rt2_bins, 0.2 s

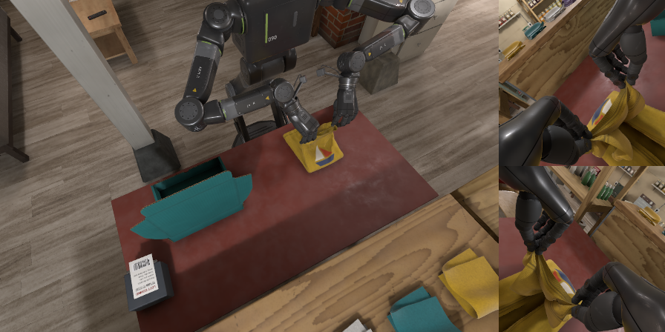R 399 -63 138, 1 8 -100, 91 42 4, 0, tips 16 39 125, 22 53 126, 4 51 125, -12 47 122, -28 49 109. L 398 66 138, 1 -8 -100, -91 42 -4, 0, tips 15 -40 124, 22 -50 126, 3 -48 124, -13 -46 122, -28 -48 109. Base. Camera 824 -473 932, -45 17 -88, 44 90 -5

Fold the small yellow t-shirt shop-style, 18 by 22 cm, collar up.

0 116 128 114 128 131 128 255 128 128 128 128 128 128 128 128 128 128 128 128 128 128 128 116 128 114 129 130 128 255 128 128 128 128 128 128 128 128 128 128 128 128 128 128 128 128 128 128
